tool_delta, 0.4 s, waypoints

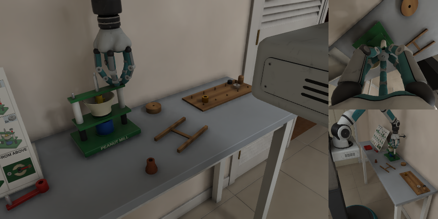R -153 256 653, 0 100 1, 61 1 -79, 25, tips 0 -20 148, 20 -7 148, 12 17 148, -12 17 148, -20 -6 148. Base. Camera 1288, -2 49 87, 100 4 0

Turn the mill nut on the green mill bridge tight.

R500500503500501574483t500515491i479507487m487483488r513482487l522506487 B500500500
